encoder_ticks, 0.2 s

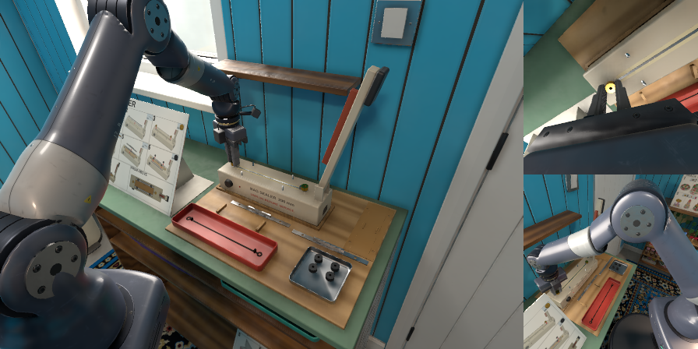R joints 19 60 62 0 58 32, 598 -188 103, 0 0 -100, -78 -62 0, 18. Torso joints 584. Base. Camera -168 -311 600, 81 4 -59, 1 -100 -6
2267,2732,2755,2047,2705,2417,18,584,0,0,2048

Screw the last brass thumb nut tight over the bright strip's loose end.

2267,2732,2755,2046,2706,2201,33,584,0,0,2048
